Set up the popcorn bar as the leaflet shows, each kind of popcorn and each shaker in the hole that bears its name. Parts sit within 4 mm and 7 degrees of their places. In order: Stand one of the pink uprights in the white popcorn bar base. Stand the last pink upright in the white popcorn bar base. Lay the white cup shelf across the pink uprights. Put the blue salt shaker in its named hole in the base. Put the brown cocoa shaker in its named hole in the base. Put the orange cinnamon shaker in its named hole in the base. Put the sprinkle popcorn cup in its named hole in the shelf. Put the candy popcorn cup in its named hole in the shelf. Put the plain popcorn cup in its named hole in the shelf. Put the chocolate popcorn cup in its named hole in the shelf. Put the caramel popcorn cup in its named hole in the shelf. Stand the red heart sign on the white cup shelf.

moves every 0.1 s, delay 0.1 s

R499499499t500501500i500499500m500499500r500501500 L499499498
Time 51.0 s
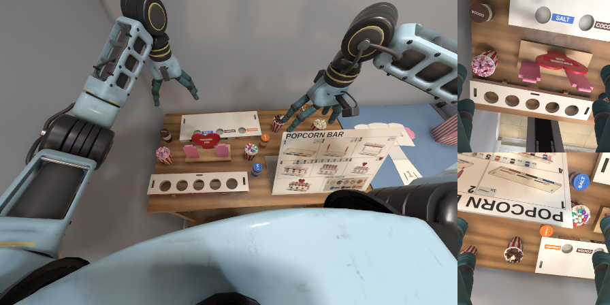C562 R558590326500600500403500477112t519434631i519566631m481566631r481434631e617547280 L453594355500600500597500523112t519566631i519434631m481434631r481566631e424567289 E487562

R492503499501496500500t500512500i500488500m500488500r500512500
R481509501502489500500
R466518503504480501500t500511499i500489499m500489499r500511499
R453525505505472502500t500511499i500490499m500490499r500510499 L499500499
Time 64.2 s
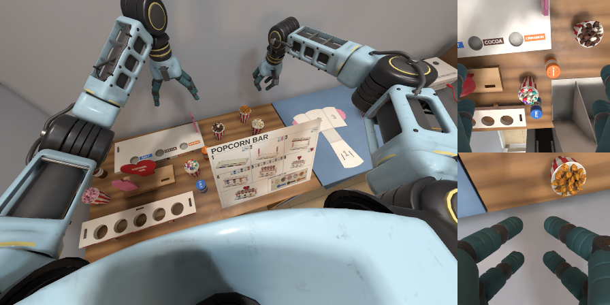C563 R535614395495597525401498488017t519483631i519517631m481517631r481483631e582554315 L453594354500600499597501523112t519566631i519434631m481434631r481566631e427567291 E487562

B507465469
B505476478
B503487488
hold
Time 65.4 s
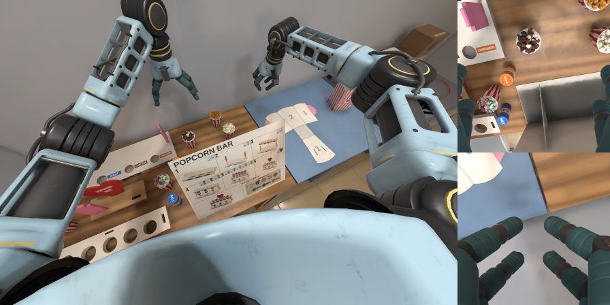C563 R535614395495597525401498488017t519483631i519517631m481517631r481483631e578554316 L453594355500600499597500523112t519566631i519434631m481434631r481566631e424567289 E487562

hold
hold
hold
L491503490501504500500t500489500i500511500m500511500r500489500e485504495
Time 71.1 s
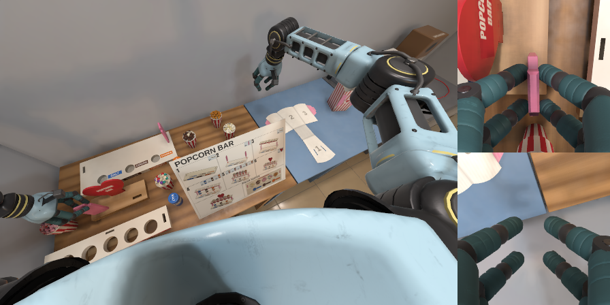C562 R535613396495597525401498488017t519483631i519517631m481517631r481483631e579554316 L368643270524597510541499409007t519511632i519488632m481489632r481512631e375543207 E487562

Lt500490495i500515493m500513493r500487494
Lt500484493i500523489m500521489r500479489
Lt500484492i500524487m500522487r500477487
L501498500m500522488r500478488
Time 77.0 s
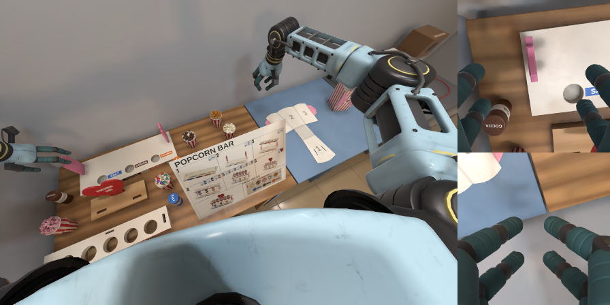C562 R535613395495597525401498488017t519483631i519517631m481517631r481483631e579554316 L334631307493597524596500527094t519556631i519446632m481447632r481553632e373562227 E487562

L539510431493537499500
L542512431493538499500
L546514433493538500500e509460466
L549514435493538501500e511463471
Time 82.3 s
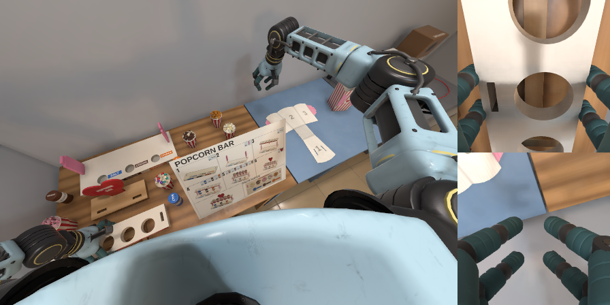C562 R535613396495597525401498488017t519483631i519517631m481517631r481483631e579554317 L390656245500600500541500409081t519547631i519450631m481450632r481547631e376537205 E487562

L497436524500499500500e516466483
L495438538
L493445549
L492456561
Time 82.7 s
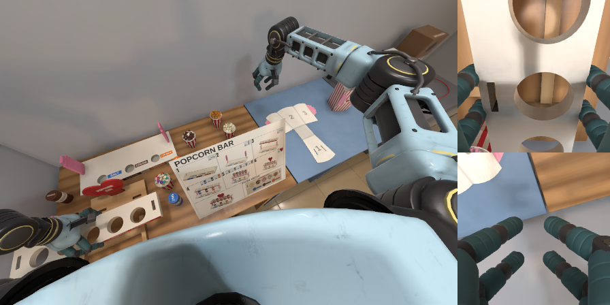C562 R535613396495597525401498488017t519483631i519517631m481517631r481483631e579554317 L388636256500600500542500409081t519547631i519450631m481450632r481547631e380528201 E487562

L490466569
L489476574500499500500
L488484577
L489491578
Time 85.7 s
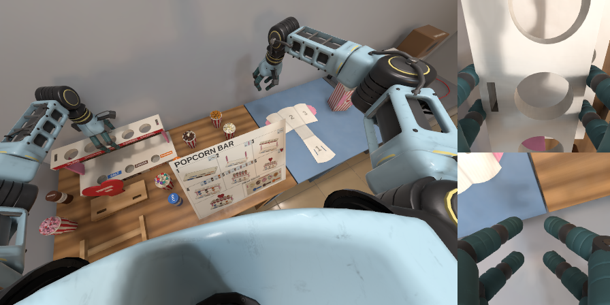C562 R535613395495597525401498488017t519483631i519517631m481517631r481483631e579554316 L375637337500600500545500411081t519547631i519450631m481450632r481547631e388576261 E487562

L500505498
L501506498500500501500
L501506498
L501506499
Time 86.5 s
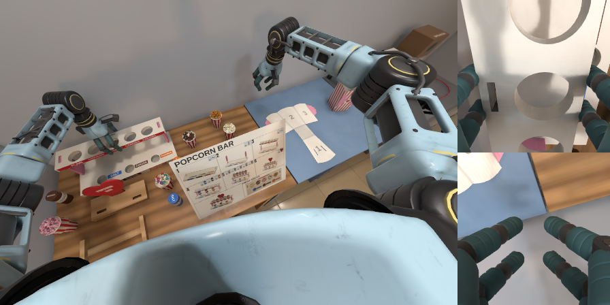C562 R535613395495597525401498488017t519483631i519517631m481517631r481483631e579554316 L374641337499600500545500411081t519547631i519450631m481450632r481547631e389577262 E487562

Lt500485500i500524500m500524500r500477499
Lt500501500i500501500m500499500r500499500
Lt500502500i500498500m500498500r500502500
L501496498t500504500i500496500m500496500r500504500
L501488498t500510500i500491500m500491500r500509500
L502478498500501500500t500510500i500491500m500491500r500509500
L512469494501506498500t500506500i500496500m500497500r500506500
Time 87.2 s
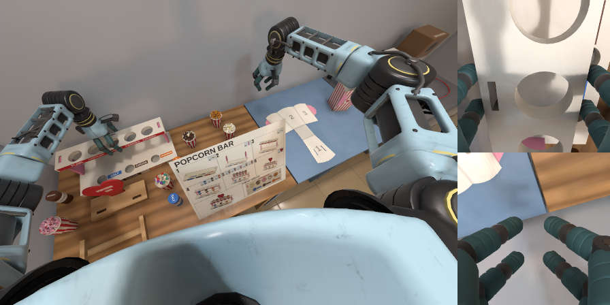C562 R535613395495597525401498488017t519483631i519517631m481517631r481483631e579554316 L375640337499600500545501411093t519554631i519445631m481444631r481553631e389577262 E487562

L525467488501512497500t500501500
L545475480501518495500i500502500e485496478
L560486473501523494500
L570496466501526493500
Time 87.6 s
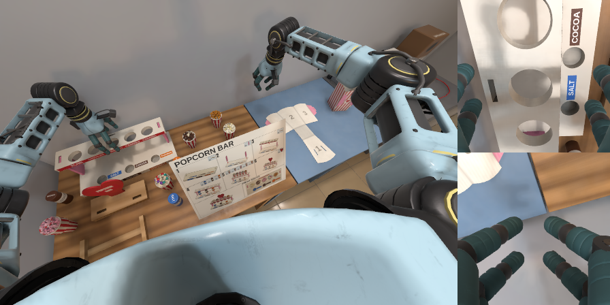C562 R535613395495597525401498488017t519483631i519517631m481517631r481483631e579554316 L381631335501600502535501406103t519559631i519441631m481441632r481559631e385575257 E487562

L574502461500527493500
L574504456500527492500
L572504452499528492500
L568505447498528492500
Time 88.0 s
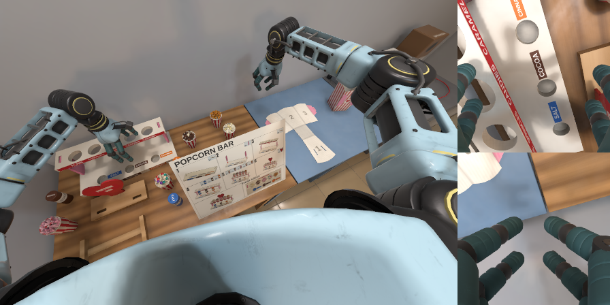C562 R535613395495597525401498488017t519483631i519517631m481517631r481483631e579554316 L403630324508600502508501400101t519559631i519442631m481442632r481559631e381576248 E487562

L564505442498528492500
L560505438497528492500
L556505436497528492500
L551506436496527493500
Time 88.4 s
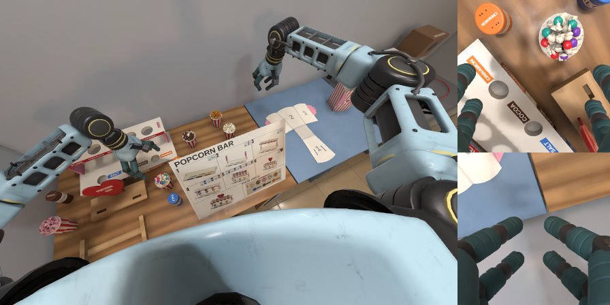C562 R535613395495597525401498488017t519483631i519517631m481517631r481483631e579554316 L424632307515599497477501403101t519559631i519442631m481442632r481559631e380577241 E487562

L545509439496525493500
L535516450496521494500
L526520463497517495500
L515518477498512497500
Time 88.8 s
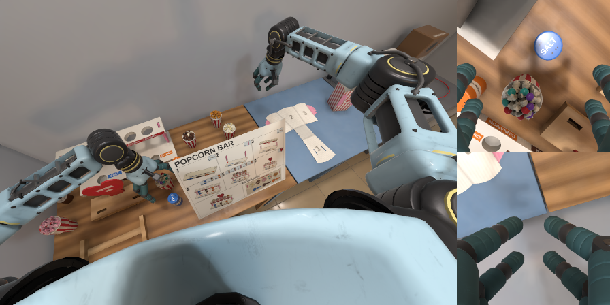C562 R535613395495597525401498488017t519483631i519517631m481517631r481483631e579554316 L439634289520597489452500413101t519559631i519442631m481442632r481559631e379578236 E487562

hold
L503504495
hold
hold
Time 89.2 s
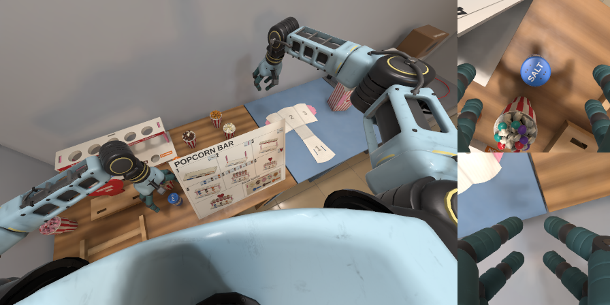C562 R535613395495597525401498488017t519483631i519517631m481517631r481483631e579554316 L443639283521597486443500418101t519559631i519442631m481442632r481559631e379580235 E487562

hold
L501505498t500488500i500512500m500511500r500489500
L503511496
L503519495t500488500i500511500m500510500r500489500
L503524495t500488500i500511500m500510499r500489500
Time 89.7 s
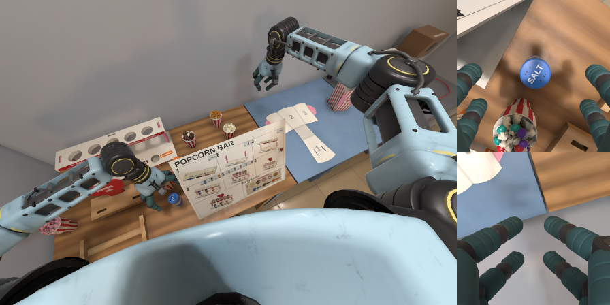C562 R535613395495597525401498488017t519483631i519517631m481517631r481483631e579554316 L443640283521597485443500418085t519550631i519449631m481449632r481552631e380581235 E487562

L503528496t500488500i500511500m500510500r500489500
L502531497t500488500i500511500m500511500r500489500
L501531498500500500500t500495500i500509500m500511500r500490500
L500528498t500496500i500505500m500504500r500495500
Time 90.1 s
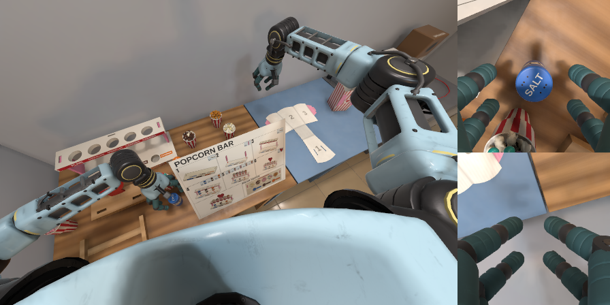C562 R535613395495597525401498488017t519483631i519517631m481517631r481483631e579554316 L444650282521597485443500418055t519534631i519463631m481461632r481538631e382584234 E487562

L500521499i500504500m500505500r500496500
L500515499t500494499i500507499m500507499r500493499
Lt500499500i500502500m500503500r500498500
Lt500501500
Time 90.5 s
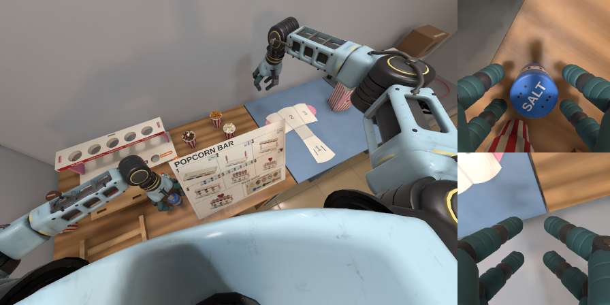C562 R535613395495597525401498488017t519483631i519517631m481517631r481483631e579554316 L444656282521597485443500418047t519531631i519468631m481467631r481533631e383586234 E487562

L500501499i500498500m500499500r500501500
hold
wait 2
Lt500495500i500505500m500505500r500495500
hold
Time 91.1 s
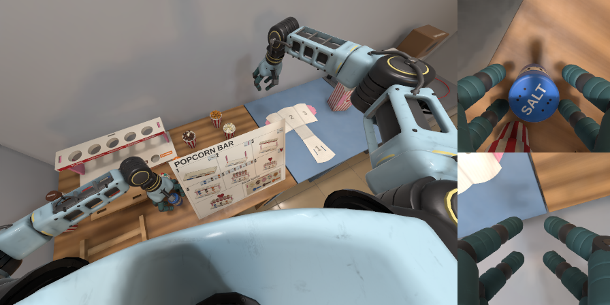C562 R535613395495597525401498488017t519483631i519517631m481517631r481483631e579554316 L444658282521597485443500418048t519532631i519468631m481468631r481532631e383587234 E487562

Lt500495500i500505500m500505500r500495500
Lt500495500i500505500m500505500r500495500
Lt500495500i500505500m500505500r500495500
Lt500495500i500505500m500505500r500495500
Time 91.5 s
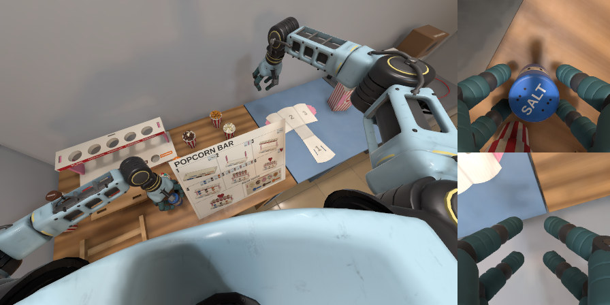C562 R535613395495597525401498488017t519483631i519517631m481517631r481483631e579554316 L444658282521597485443500418035t519525631i519474631m481474631r481526631e383587234 E487562

Lt500495500i500505500m500505500r500495500
Lt500495500i500505500m500505500r500495500
Lt500495500i500505500m500505500r500495500
Lt500501500i500505500m500501500r500497500
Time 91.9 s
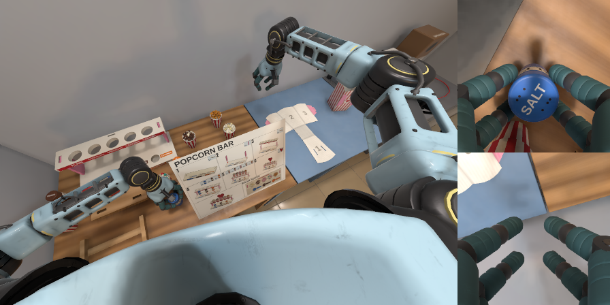C562 R535613395495597525401498488017t519483631i519517631m481517631r481483631e579554316 L444658282521597485443500418025t519520631i519479631m481479631r481521631e383587234 E487562

Lt500497499i500505498m500506498r500495498
Lt500492497i500512495m500514495r500487495
Lt500486495i500518492m500520492r500480492
Li500518493m500520492r500480492
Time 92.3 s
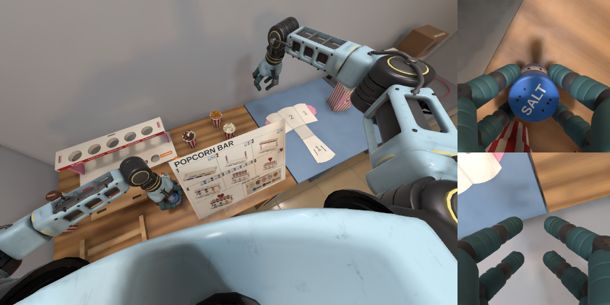C562 R535613395495597525401498488017t519483631i519517631m481517631r481483631e579554316 L444658282521597485443500418020t519518630i519482630m481481631r481519631e383587234 E487562

L500495498500498500500
L498486497500496500500
L495473494500489500500e488482493
L491460492500481500500
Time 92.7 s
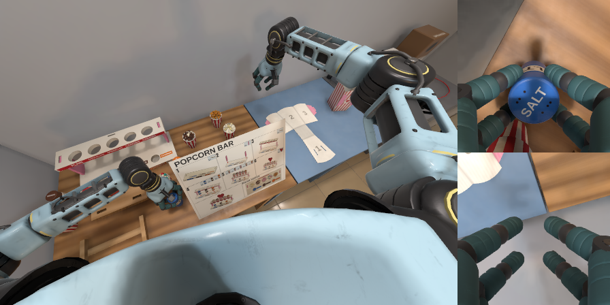C562 R535613395495597525401498488017t519483631i519517631m481517631r481483631e579554316 L444656281521597485444500417017t519516630i519483630m481482631r481518631e382586234 E487562

L486449494500473500500
L482441501500466500500
L477439512500462500500
L470443524500460500500
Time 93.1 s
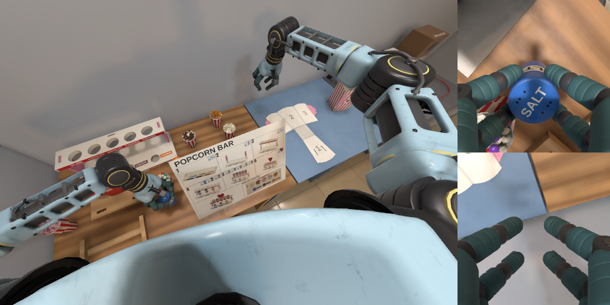C562 R535613395495597525401498488017t519483631i519517631m481517631r481483631e579554316 L440642280524597492467500406017t519516630i519483630m481482631r481518631e377575228 E487562

L462454533500459500500
L454466540500459500500
L448480543500458500500
L443492542500458501500
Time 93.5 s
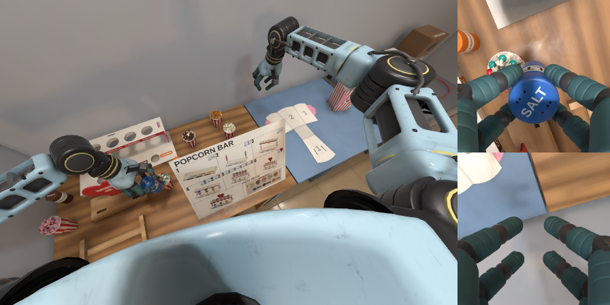C562 R535613396495597525401498488017t519483631i519517631m481517631r481483631e579554316 L429626290525597502511500401017t519516630i519483630m481482631r481518631e373565225 E487562

L439502536500458501500
L435510530500459501500
L433516522500459501500
L431519513500459501500
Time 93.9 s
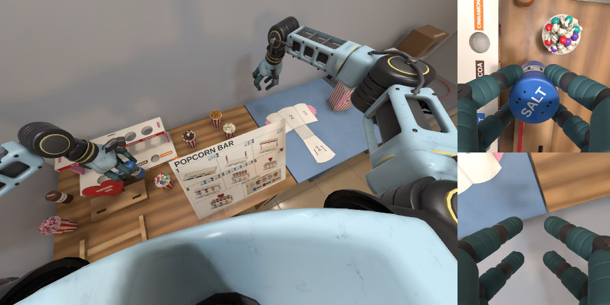C562 R535613395495597525401498488017t519483631i519517631m481517631r481483631e579554316 L407626304521597513558499419017t519516630i519483630m481482631r481518631e373562223 E487562

L430521504500458501500
L429521497500458502500
L429522491500458502500
L429522487499459502500
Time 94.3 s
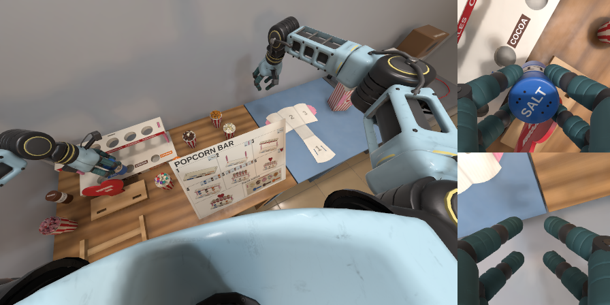C562 R535613395495597525401498488017t519483631i519517631m481517631r481483631e579554316 L388632306514597520586498448017t519516630i519483630m481482631r481518631e373560221 E487562

L432524487499460501500
L437528489499461501500
L449532495500465501500
L465535500500471501500
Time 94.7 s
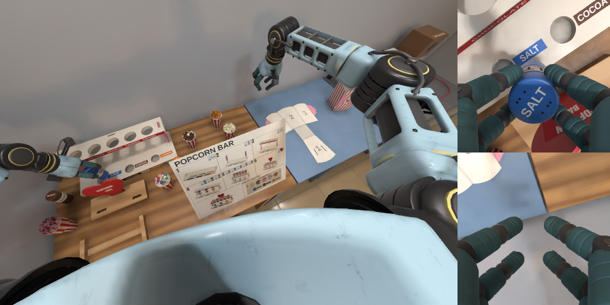C562 R535613395495597525401498488017t519483631i519517631m481517631r481483631e579554316 L364641303503597522600498495017t519516630i519483630m481482631r481518631e373560220 E487562

L480530502500480501500
L491519502
hold
hold
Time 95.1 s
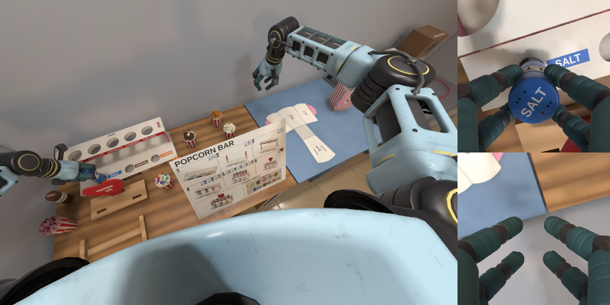C562 R535613395495597525401498488017t519483631i519517631m481517631r481483631e579554316 L357649303498597522599498517017t519516630i519483630m481482631r481518631e374565222 E487562

hold
hold
hold
L501500500499500501500t499491496i501515494m501519492
L500501502497500500500
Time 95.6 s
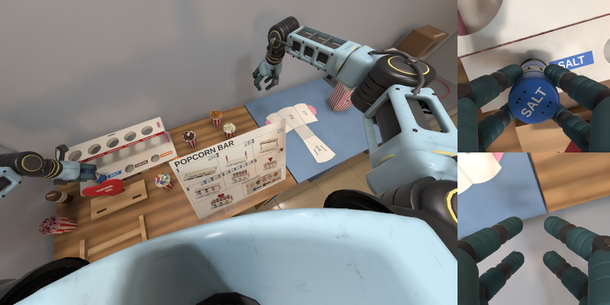C562 R535613395495597525401498488017t519483631i519517631m481517631r481483631e579554316 L356650303497597522598499518017t519516630i519483630m481482631r481518631e374566222 E487562

L499502503496500500500
L499502504496500500500
L500503503497500500500
L500504502t500491497i501515494m501519492r501480491
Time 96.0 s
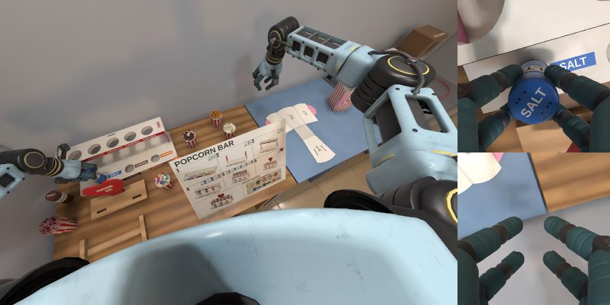C562 R535613395495597525401498488017t519483631i519517631m481517631r481483631e579554316 L356651304497598518598500518017t519516630i519483630m481482631r481518631e375569225 E487562

L501505500
L500506499
L500507499
L501507499
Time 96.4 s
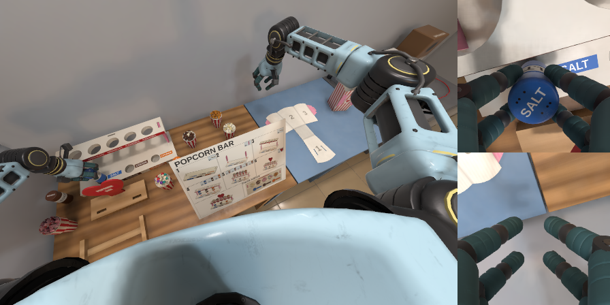C562 R535613395495597525401498488017t519483631i519517631m481517631r481483631e579554316 L355653305497598517598500518017t519516630i519483630m481482631r481518631e375570226 E487562

L501509499
L500511500
L499500500i501514496m501518493r501481492
Lt499491497i500515494r500481493
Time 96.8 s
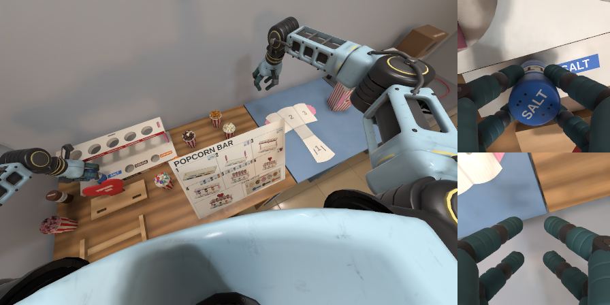C562 R535613396495597526401498488017t519483631i519517631m481517631r481483631e578554317 L355653305497598517598500518016t519516629i519484629m481483630r481518630e374571227 E487562

hold
L500500500
hold
hold
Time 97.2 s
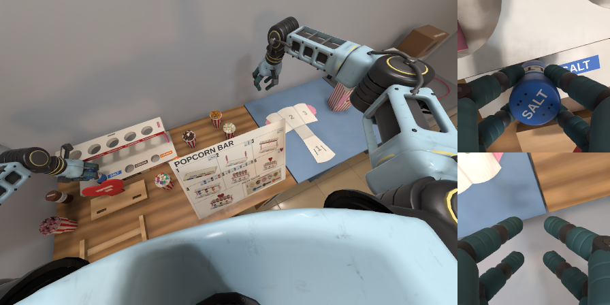C562 R535613396495597525401498488017t519483631i519517631m481517631r481483631e579554316 L355653305497599517598500518016t519516629i519485629m481483630r481519631e375571226 E487562

L501498499
L501496499
L501494499
L501492499
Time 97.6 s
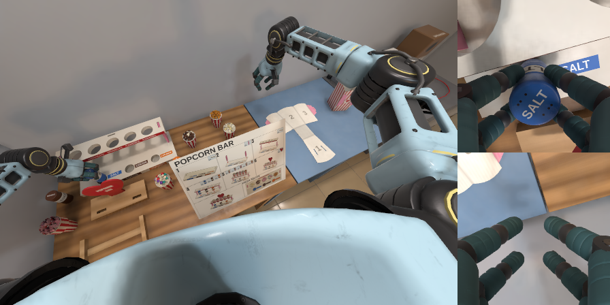C562 R535613396495597525401498488017t519483631i519517631m481517631r481483631e579554316 L355653305497598517598500518016t519516629i519485629m481482630r481519631e375570226 E487562

hold
hold
hold
hold
